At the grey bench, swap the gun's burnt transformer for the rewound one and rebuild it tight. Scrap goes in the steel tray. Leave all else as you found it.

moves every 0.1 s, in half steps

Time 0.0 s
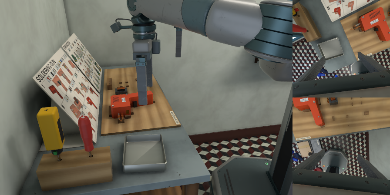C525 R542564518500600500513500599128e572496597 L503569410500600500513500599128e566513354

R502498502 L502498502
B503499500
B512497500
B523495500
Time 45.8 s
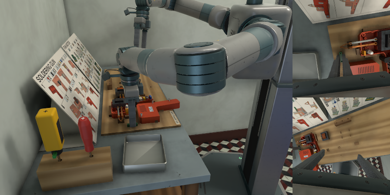C525 R495568546491598480522521595128e546508630 L488612433499600500485500599009e533533361

R539470650543478484500
R534472628537482486500
R522482583525488489500
R510490542
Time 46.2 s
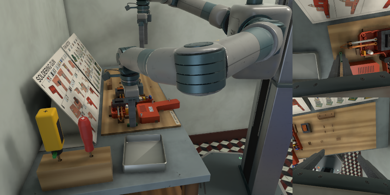C525 R500564566499600498513502599128e551503634 L488612433499600500485500599009e533533361

R503498514
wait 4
L502498500
hold
hold
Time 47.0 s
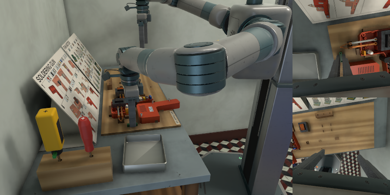C525 R500564567500600500513500599128e551503634 L488612433499600500485499599009e533533361

hold
L502498500500500500512
hold
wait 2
L502494502
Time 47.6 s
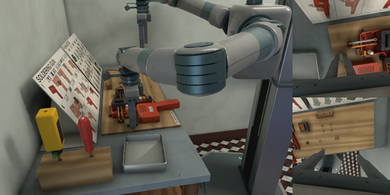C525 R500564567500600500513500599128e551503634 L488612433499600500485499599021e533533361

L502480502
L502466502500490500500
L500456502500462500500
L500454502500436500500
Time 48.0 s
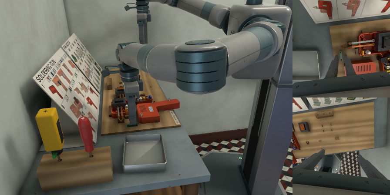C525 R500564567500600500513500599128e551503634 L488608433499600500477499597021e533531361

L498458504500420500500
L494462506500416500515e489482512
L486466509500414500500e485480515
L479470515500414500500
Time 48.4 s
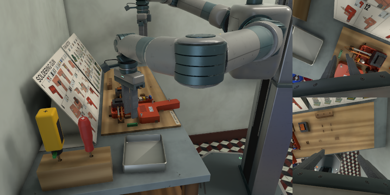C525 R500564567500600500513500599128e551503634 L487601434499600500433499574036e532528362

L473478519502416500500
L467486523502416500500
L465494522502416498500
L465500522500416498500
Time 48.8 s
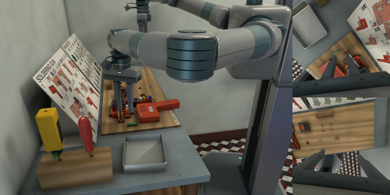C525 R500564567500600500513500599128e551503634 L481598438500600500405499530036e528527366

L467506523500418500500e470500533
L473510519500428502500e477496527
L485506511500454502500e485498517
hold
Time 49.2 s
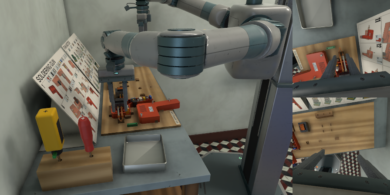C525 R500564567500600500513500599128e551503634 L476600441500600500401500487036e524526371

L500498500
hold
hold
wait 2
L504496502
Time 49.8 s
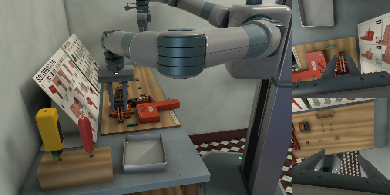C525 R500564567500600500513500599128e551503634 L475600441500600500401500485036e524526371

hold
hold
hold
L504516500
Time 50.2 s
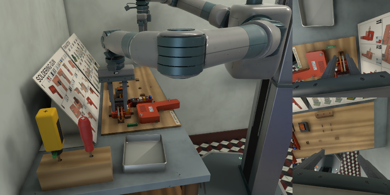C525 R500564567500600500513500599128e551503634 L476600441499600500401499485036e524526371

L506534498500500498500
L506540498
L504534498
L502522500
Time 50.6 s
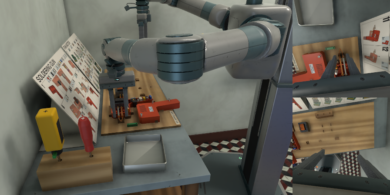C525 R500564567500600500513500599128e551503634 L476606441501600500401501485036e524529371

L502512500
L502506500
hold
hold
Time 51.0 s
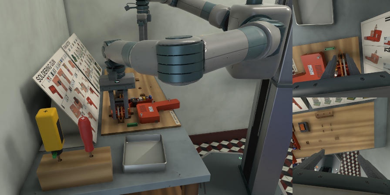C525 R500564567500600500513500599128e551503634 L476608441500600500401501485036e524530371

L502498500500500500475
hold
hold
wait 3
L502486502
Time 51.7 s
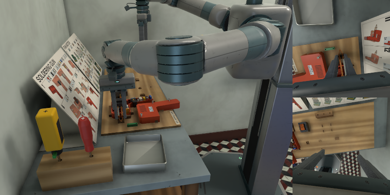C525 R500564567500600500513500599128e551503634 L476608441501600500401501485022e524530371

L502472502
L502458500
L506450504
L523446531
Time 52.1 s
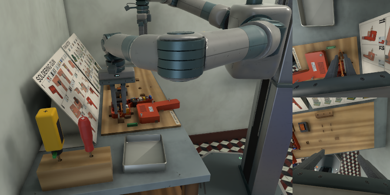C525 R500564567500600500513500599128e551503634 L476601441500600500401500485022e524528370

L543450566e476470533
L566466599
L581480622
L588492632
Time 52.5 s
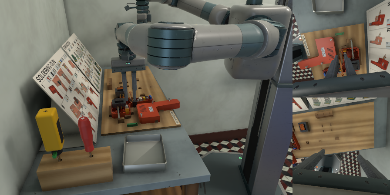C525 R500564567500600500513500599128e551503634 L488595459500600500401500485022e519523378

L590496636
L592498636e441490609
L592500636e445486618
L590508634
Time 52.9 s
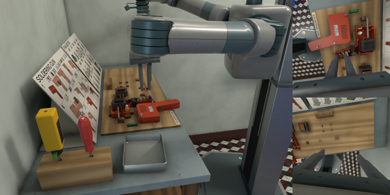C525 R500564567500600500513500599128e551503634 L503595483500600499401500485022e508521396

L586522628
L569550603502502498500
L549574570
L528576535
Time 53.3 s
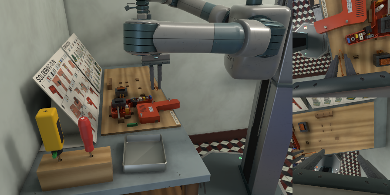C525 R500564567500600500513500599128e551503634 L514605501501600499401501486022e501525417

L513558513
L504536502
L502522500
hold
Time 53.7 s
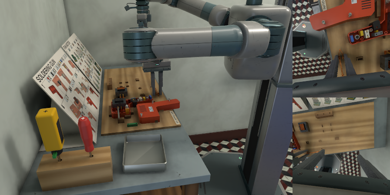C525 R500564567500600500513500599128e551503634 L515612502501600500401501486022e500531419

L502506498
hold
hold
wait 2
L500500498500500500514
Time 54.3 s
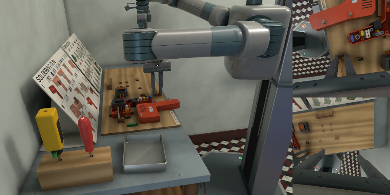C525 R500564567500600500513500599128e551503634 L515612502501600500401501486022e500532419

hold
hold
hold
L502494498
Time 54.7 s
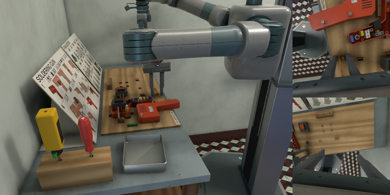C525 R500564567500600500513500599128e551503634 L515613502501600500401501486036e500532419

L502482498
L500464496e502472500
L491432484
L476408465
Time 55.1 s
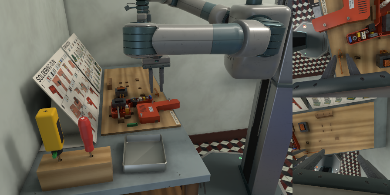C525 R500564567500600500513500599128e551503634 L514605500501600500401501486036e501527418

L451416432
L428440401500500500484
L413470378
L408488370e547502386
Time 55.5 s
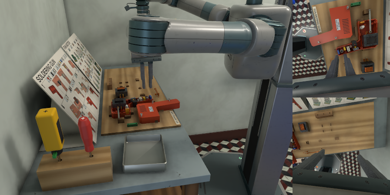C525 R500564567500600500513500599128e551503634 L501595483501600501401501486020e506522401

L408496370498498502500e549504396
L408498372e548506408
L408500372e546512420
L408504374e541512434
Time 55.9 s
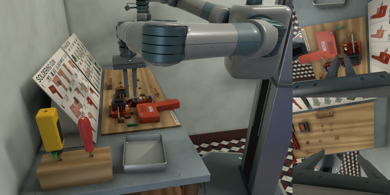C525 R500564567500600500513500599128e551503634 L484595460501600501401501485020e516523383

L421520388
L436534411
L462530446
hold
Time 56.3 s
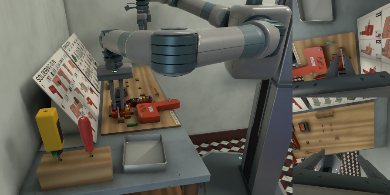C525 R500564567500600500513500599128e551503634 L474600445501600500401501485020e521526375

L498502494
L502498500
hold
L502502502
